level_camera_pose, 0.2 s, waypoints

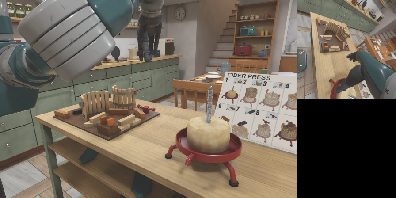R -13 49 635, 1 100 -6, -14 6 99, 96, tips 15 -12 123, 21 106 124, 4 106 125, -13 107 122, -28 104 102. Base. Camera 414, -1 28 96, 100 3 0
R497512409501600494486506599096t500500500i500500500m500500500r500500500l500500500 B500500500

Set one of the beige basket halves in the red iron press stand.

R496513411502600493485507599096t500505501i500495501m500495500r500495500l500497502 B499500500
